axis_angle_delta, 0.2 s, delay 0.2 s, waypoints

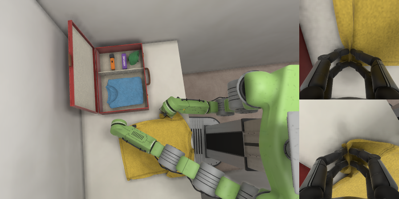R 336 -197 14, 0 0 -100, -79 62 0, 0, tips 19 -9 144, 18 6 143, -18 8 144, -18 -9 144. L 625 -77 15, 7 1 -100, -18 98 0, 0, tips 18 9 144, 18 -7 143, -18 -5 143, -18 6 143. Base. Camera 444 -34 1257, 1 -19 -98, -100 -1 -1

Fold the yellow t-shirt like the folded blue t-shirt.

right position: -0.2 0.2 -0.2; rotation: -0.21 -0.31 -0.93 0.7; thumb: 0.0 1.5 -0.8; index: 0.0 -2.1 -1.1; middle: 0.0 -2.5 -1.4; ring: 0.0 2.5 -1.4
left position: -0.2 0.4 -0.4; rotation: 0.55 0.82 -0.14 0.4; thumb: 0.0 -1.8 -0.9; index: 0.0 2.2 -1.3; middle: 0.0 2.2 -1.2; ring: 0.0 -2.2 -1.2
base: 0.0 0.0 0.0
